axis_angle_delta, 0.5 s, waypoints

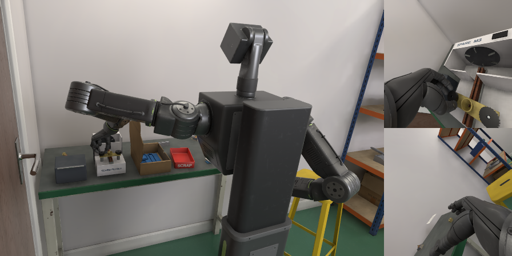R 289 -262 89, 96 28 5, 28 -96 4, 81, tips 13 -10 103, 18 89 104, 3 90 105, -11 90 102, -24 88 86. L 482 406 107, -1 -1 -100, -56 -83 2, 21, tips 12 -22 104, 20 -57 105, 4 -56 105, -9 -36 47, -18 -35 42. Base. Camera -693 540 653, 85 -41 -34, -40 -91 8

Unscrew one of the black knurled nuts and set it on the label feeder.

right position: -0.1 0.1 0.0; rotation: -0.54 -0.80 -0.25 0.2; index: 0.0 0.0 0.0; ring: 0.0 0.0 0.0
left position: -0.2 0.3 0.7; rotation: 0.00 -0.01 -1.00 65.1; gripper: 2.7; thumb: 0.1 0.3 0.0; index: 0.0 -0.3 0.0; middle: 0.1 -0.3 0.0; ring: 0.0 0.2 0.6; little: 0.0 0.1 0.5
base: 0.0 0.0 0.0
